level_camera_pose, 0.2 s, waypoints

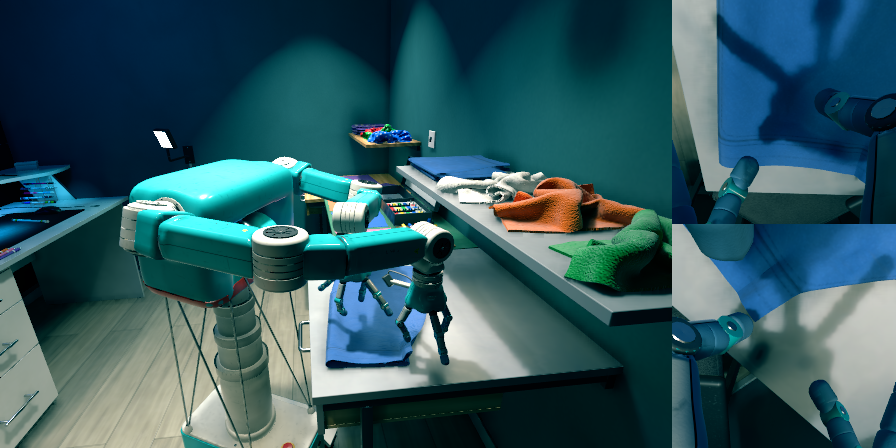R 171 477 628, -1 100 0, 98 1 18, 55, tips 0 -34 123, 96 0 109, 0 34 123, -96 0 109. L 24 452 716, 0 100 0, 61 0 80, 55, tips 0 34 123, 96 0 109, 0 -34 123, -96 0 108. Base. Camera 1298, -1 33 94, 100 3 0
R543619407499600500598501518055t500500500i500500500m500500500r500500500 L506613429500600500561500580055t500500500i500500500m500500500r500500500 B500500500

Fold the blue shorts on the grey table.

R543619409499600500598501520055 L506613429500600500560500580055 B503501492
